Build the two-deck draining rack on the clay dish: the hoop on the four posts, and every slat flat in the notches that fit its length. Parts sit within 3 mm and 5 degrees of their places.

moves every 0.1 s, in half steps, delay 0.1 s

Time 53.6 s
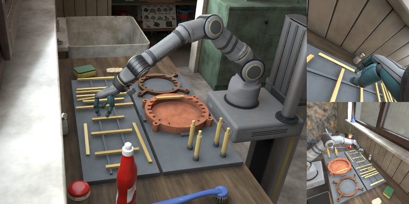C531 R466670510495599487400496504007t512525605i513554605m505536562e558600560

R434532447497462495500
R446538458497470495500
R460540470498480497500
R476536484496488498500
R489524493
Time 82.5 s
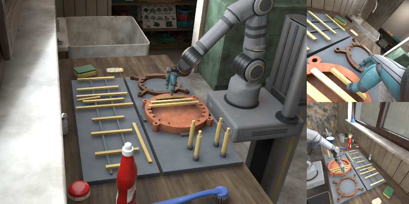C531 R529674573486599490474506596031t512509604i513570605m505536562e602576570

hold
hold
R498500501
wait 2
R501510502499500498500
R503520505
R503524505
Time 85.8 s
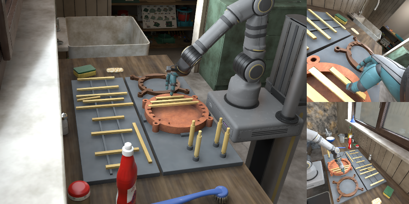C531 R529675573487598488473509596032t513509605i513570605m505536562e602576571

hold
R492484498t500505500i500494500
R482470494t500510500i500489500
R458458489501500502500t500511500i500488500
R433456480503500501500t500511500i500488500
R410462473t500507500i500495500
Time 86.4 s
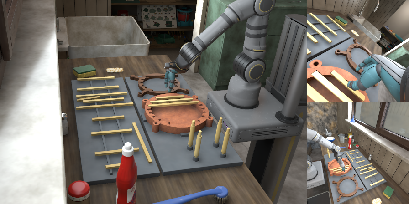C531 R528672573487598488474509596022t513515605i513563605m505536562e603576571

R398472469504502500500i500495500
R392482466504502502500t500501499i500497499
R391490464504500502500t500508498i501490498m500500499
R391496464504500502500t500503499i500497499m501500500
R390502467504500502500t500509498i501492498m500500499
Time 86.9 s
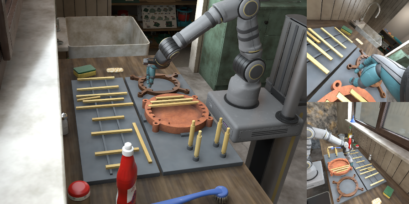C531 R505665566487599491474505597007t513524604i513551605m505536562e586580565

R390508467t499498501i499504501m500500501
R390512467504500502500
R392518466t500496501
R394526467504500502500
R404536470
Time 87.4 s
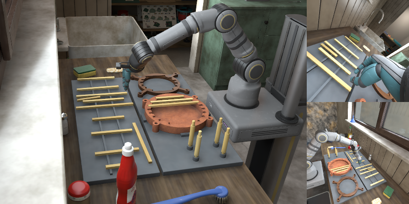C531 R481666558487599494475503597005t512526604i513552605m505536563e567592558

R416542475502500503500i500501500
R439544481502500503500
R460540489
R481530496
R492518498
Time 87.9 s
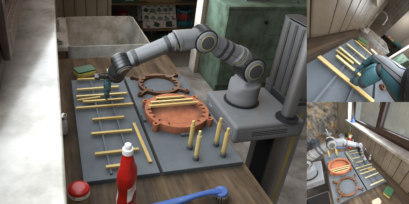C531 R464675553486599496475500597006t513526604i513553605m505536563e553609553

hold
hold
R499500503
R499500503
hold
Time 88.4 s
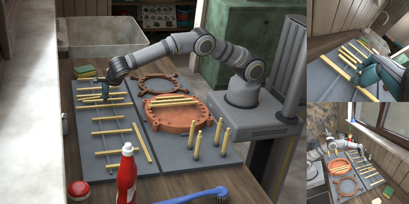C531 R463677553485599496475500597006t513526604i513553605m505536563e552611552

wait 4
R503500501
hold
hold
hold
R503514501t500498500i500503500
R506528501e498504504
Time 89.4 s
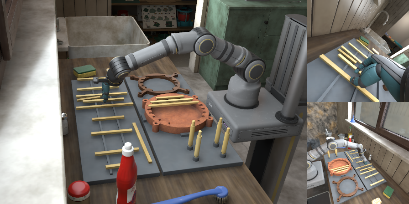C531 R463677553485599496475500597006t513526604i513553605m505536563e552611552

R507536503502500499500e495508503
R504532502
R501524502
R500516500
hold
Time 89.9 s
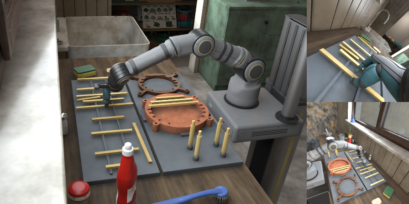C531 R464684553485599497475500597009t513524604i513555605m505536563e551613553

hold
hold
Rt500503500i500498500
Rt500505500i500496500
Ri500496500
Rt500504500i500496500
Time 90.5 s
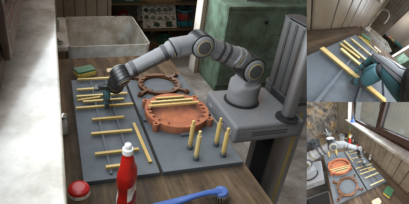C531 R464685553485599497475500597007t513526604i513554605m505536563e551613552

Rt500504500i500496500
Rt500504500i500495500
Rt500503499i500497499m500500499
Rt501504498i501495498m500500497
hold
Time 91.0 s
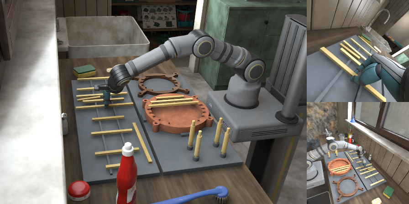C531 R464685553485599497475500597002t513529605i513550606m505536563e551613552

R501494502t500507498i501493498m500500497
R501488502m500500497
R501474502
R506462501
R523448500503500501500m500500498
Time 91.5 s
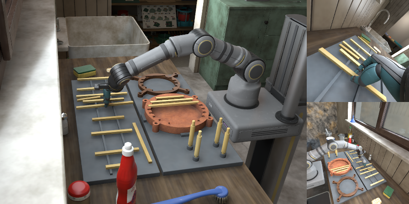C531 R464684553485599497475500597001t512529604i513550605m505537559e551612553

R546440498506500501500
R575440496508500502500
R596446495511500503500
R613458493511500503500
R621466493511502503500
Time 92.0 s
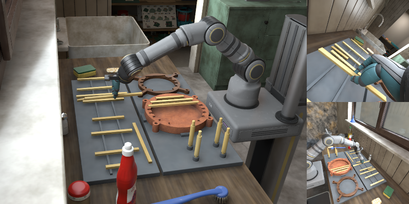C531 R476671552484599501475495597001t512529604i513550605m505537556e561599552

R623476494511502503500
R625484493510502501500
R625492493510500501500
R627498492512500500500
R625504493513500502500
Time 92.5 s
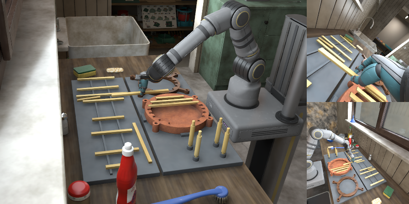C531 R503666551481598508475487596001t512529604i513550605m505537556e580584554

R623512494513502502500
R614522495511502503500
R602530493510502501500
R580536495509502499500
R554538497
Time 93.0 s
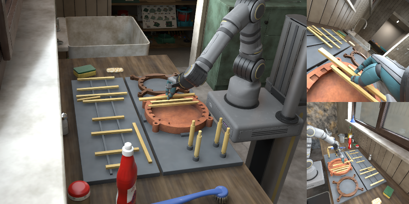C531 R529669549479596517476478595001t512529604i513550605m505537556e592579558

R529532498504500500500t502507499m500500499
R513522499
R504512500500500500500
hold
hold
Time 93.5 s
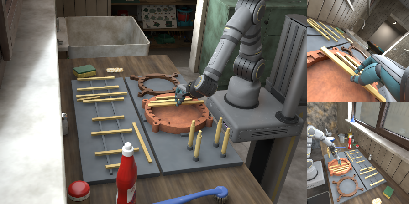C531 R536675549479596520476475594001t513529605i513550605m505537556e591580555

hold
hold
hold
R497500502
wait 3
Rt500507498m499498500
Rt500506498
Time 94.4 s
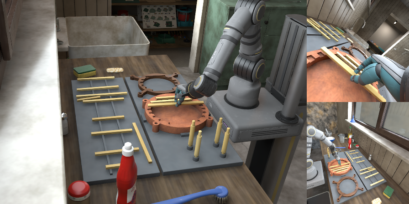C531 R536676549479596520476476594001t513529605i513550605m505537556e591580555

hold
Ri501495499m500499499
hold
hold
hold
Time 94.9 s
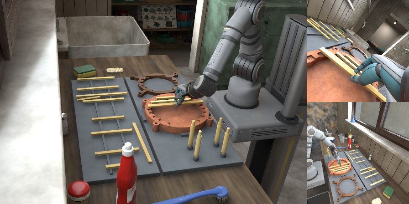C531 R536676549479596520476475594000t513530605i513550606m505535555e591580555

hold
hold
R498508501
R497514499500502500500
R497514499
R498510501
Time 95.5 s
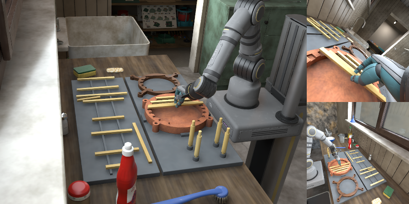C531 R536677549479596520477475594000t513530605i513550606m505534555e590581554

R500506500
R500504500
R499504498
R500504500499500498500
R498502501491500496500
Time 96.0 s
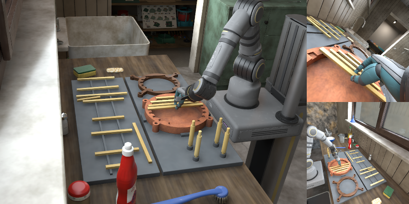C531 R536679548479596520477475594000t513530605i513550606m505534555e589581553

R498502504482500494500
R497502507475500494500
R497504507474500493500
R499502506481500496500
hold
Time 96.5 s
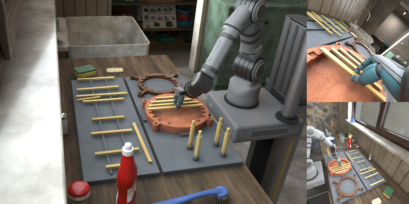C531 R536679549483598506477490597000t513530605i513551606m505534555e591580557

hold
hold
Rt500504499i500496499m500500499
Rt500501500i500499500
Rt500499500i500501500m500500501
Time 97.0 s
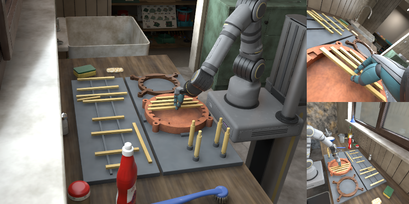C531 R536679549483599504477493597000t513530605i513551606m505534554e593579559

Rt500499500i500501500m500500501
Rt500498500i500502500
Rt500497500i500502500
Ri500503500
Ri499501500m500500502
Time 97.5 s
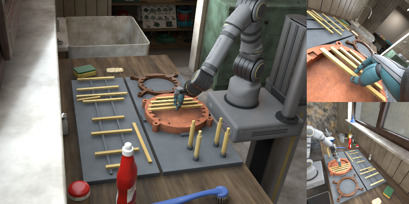C531 R536679549483599504477492597004t513527605i513553606m505534555e592579559

Rm500502504
Ri500499499
Rm500501503
hold
Rm500500502
R498498501
Rm500500502
R498496501
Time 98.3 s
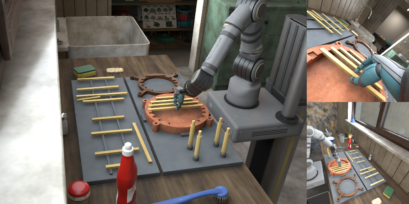C531 R536679549483599504477492597006t512526605i513554605m505536561e593579559

R498492501i500499500m500501501
R498482501m500501501
R498472501499498498500
R493462493500490496500
R488458484501482494500
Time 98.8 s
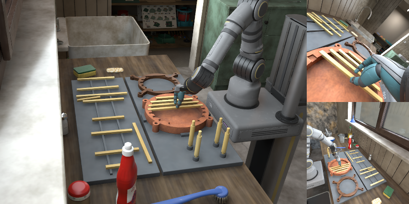C531 R536676549484599503476493597006t512526605i513553605m505536562e594578560

R480462475504472491500
R477468470504464488500
R474476466503460486500
R473482465503460486500
R471486461506460487500
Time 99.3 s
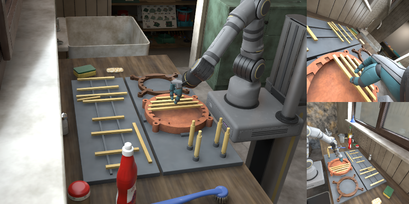C531 R532669543491600503453494588006t512526605i513553605m505536562e597577563

R469488458507458489500
R468490456507458489500
R467492455507458489500
R466494453507460489500
R464496449508460490500
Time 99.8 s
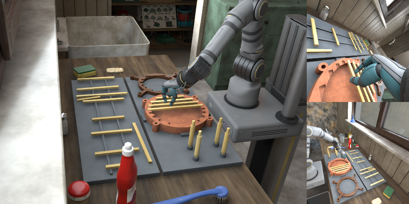C531 R526666534499600506430495571006t512526605i513553605m505536562e594578560

R463498448511458491500
R463500448511458491500
R464502447511458491500
R466504448509460492500
R466506448510460494500
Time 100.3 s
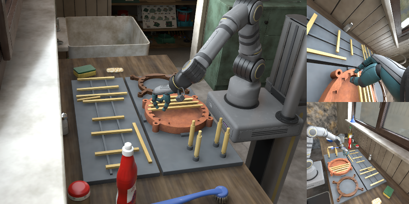C531 R518666522504599516409497542006t512526605i513553605m505536562e589581555

R466508448511460495500
R467510450513458494500
R468512452514458496500
R470514455512458497500
R471518457512460497500
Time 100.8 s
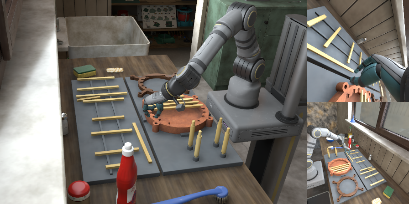C531 R510668511501596526401498512006t512526605i513553605m505536562e583585550

R472520459513460499500
R473522460513460499500
R477526463512462500500e475520487
R480532468510466501500
R482536476508474502500
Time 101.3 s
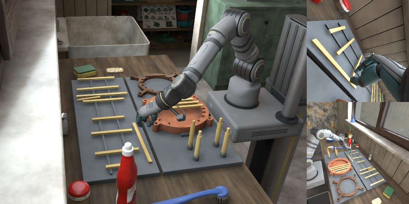C531 R504673502493593535402500482006t512526605i513553605m505536562e578589545

R487536482506482501500
R492526491503490501500
R496516498
R498508501
hold
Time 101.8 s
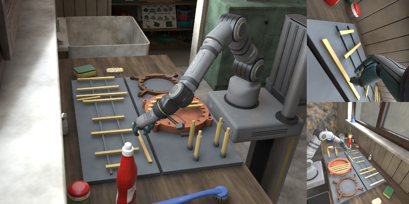C531 R502679498489592538404500471006t512526605i513553605m505536562e574593542

hold
hold
hold
R502514503t500497500i499502500
R503528505
R502534503
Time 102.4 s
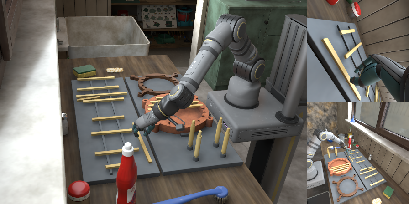C531 R502680498489592538404500471007t512525605i513553605m505536562e574593542

R501530502i500501500
R501522502
R499516503
hold
hold
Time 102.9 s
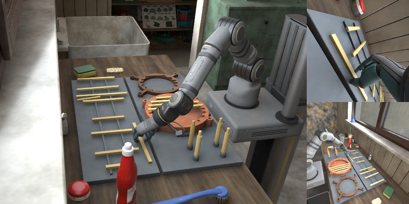C531 R503687499489592538404500471010t512523605i513555605m505537562e573596540

hold
Rt500506500i500495500
hold
Rt501507500i501495500
Rt501506500i501494500
R501502502t501506500i501494500
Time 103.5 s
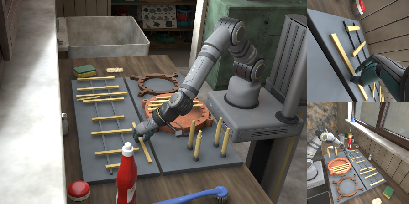C531 R503687499489592538404500471004t512528605i513552606m505537562e573596540

Rt500503499i500496499
Rt501506497i501493497m500500498
Rm500500497
R499500503t501509498i502490498
R500494500m500500497
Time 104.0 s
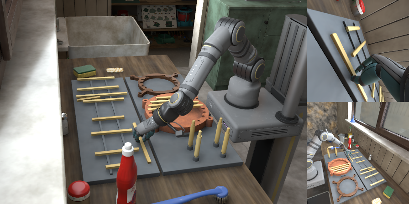C531 R503687499488592538404500471001t513530604i513550606m505537560e573596540

R501484502
R499470503500502500500t501507498i501492497m500500497
R504456510498508501500
R510448515498518501500m500500499
R517448523499528503500
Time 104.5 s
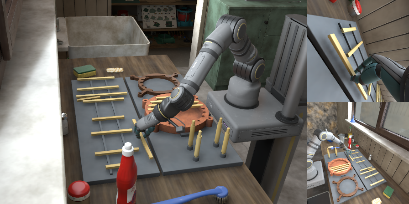C531 R503681499489592537403499474001t512529605i514550606m505537557e574594541

R521454527499536506500i501493498
R523462530499540506500
R524468535500542507500
R526472538501544506500
R528476541501544506500
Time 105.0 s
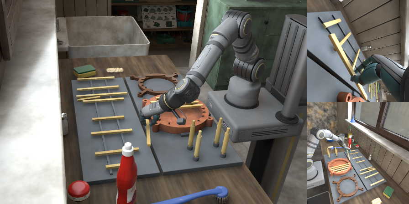C531 R508672506496592539400495502001t512530605i514550606m505537557e578590543

R531478542501544506500
R532482544501544506500
R533482545501544506500
R534486547501544506500
R537488548503544505500
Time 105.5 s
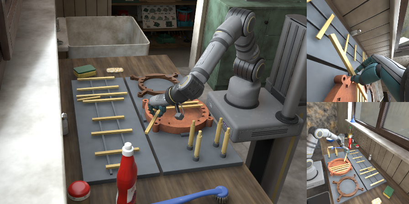C531 R516668515505592539407490535001t512530605i514550606m505537557e581588544

R537490548503544505500
R535494549505544504500
R535496549505544504500
R534500547505544504500
R534502547505544504500
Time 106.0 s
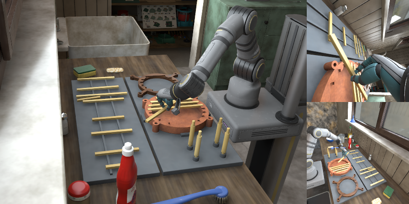C531 R524666525514591538424485563001t512530605i514550606m505537557e583587545

R531504546505544504500
R530506545507546503500
R528508541507544503500
R527512540507544503500
R525516536507542503500
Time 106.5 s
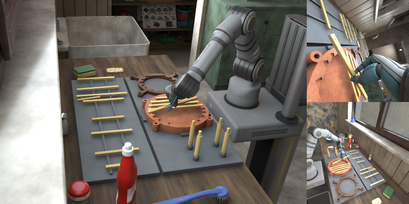C531 R532668535524591535450480584001t512530605i514550606m505537557e582587545

R524520535506540501500
R521524529506534501500
R519528526503528501500
R512528519503518501500
R507524512
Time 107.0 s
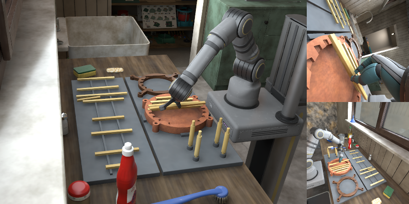C531 R536672541531590532473476593001t512530605i514550606m505537557e579589544

R503516505500504500500
R501508502
hold
hold
hold
Rt501506498i500494498m499498500
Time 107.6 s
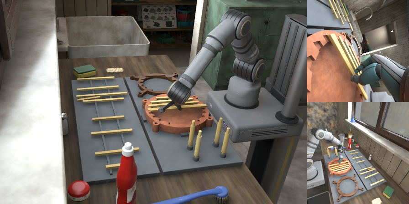C531 R538676542532590531477476594001t512530605i514550606m505537557e578590543

hold
Rt501506499m500499499
hold
hold
Rm500499499
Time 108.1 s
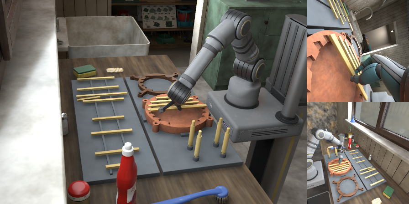C531 R538676542532590531477476594001t513529605i513550606m505536556e578590543

hold
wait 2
R497496499501498502500
R496496498499496503500
R496502498499496503500
R498510501
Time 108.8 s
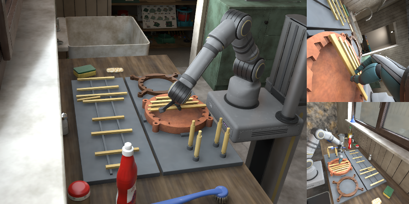C531 R537675542531590531476476594000t513529606i513550606m505535555e578590543

R498512501
R498510501
R500506500
R500504500
R500502500
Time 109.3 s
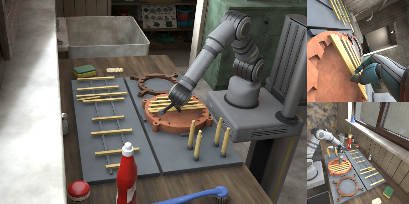C531 R537678541530590531475476594000t513529606i513550606m505535555e578591542

R500502500
R498502501492500498500
R498502504483500496500
R498502508475500494500
R498502508472500494500
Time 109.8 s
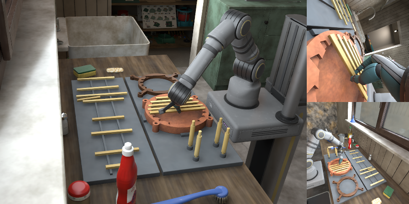C531 R537678541531591526475482595000t513529606i513550606m505535555e578590543

R497502507480500494500
R498500504
hold
hold
Rt501505499i501496499m500500499
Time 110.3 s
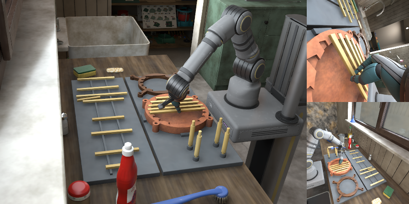C531 R537679542534593516475493596000t513529606i513550606m505535555e579588547

Rt500502500i500499500
Rt500499500i500501500m500500501
Rt500499500i500501500m500500501
Rt500498500i500502500
Rt500497500i499502500
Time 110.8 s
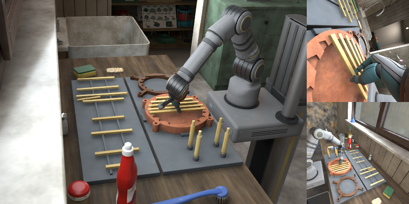C531 R537679542534593516475493596002t512528606i513551606m505535556e579588547

Rt500495499i499504499m500500501
Rt501497499i500502499m500500502
Rt500499499i500501499m500502504
Ri500499500m500501504
Rt500501500
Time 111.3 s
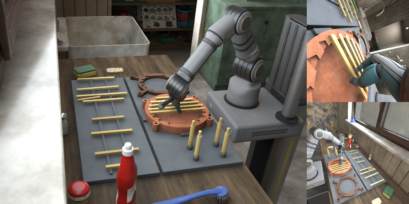C531 R537679542534593516475493596008t513524605i513554605m505535558e579588547

R501498502m500500502
Rt500501500
R501496502m500501501
R498492501m500501501
R498482501m500501501
R495472503
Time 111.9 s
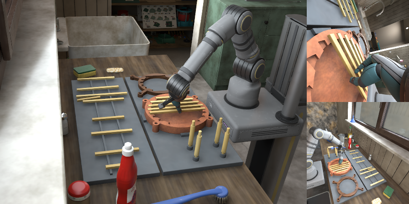C531 R537678542534593516475493596007t513525605i513553605m505536561e579587548

R482460509498500504500m500500501
R462452519496500509500
R431450533493500516500
R405456545492500521500
R386468552491500524500
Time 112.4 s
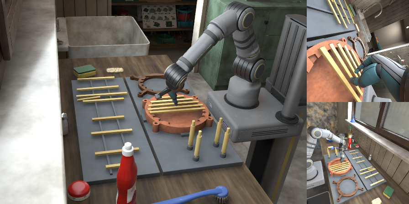C531 R531670544530594514475494597007t513525605i513553605m505536562e581585551

R380478553491500524500
R378488555492498521500
R377494556492498521500
R377500556492498521500e446530512
R377504556492500521500
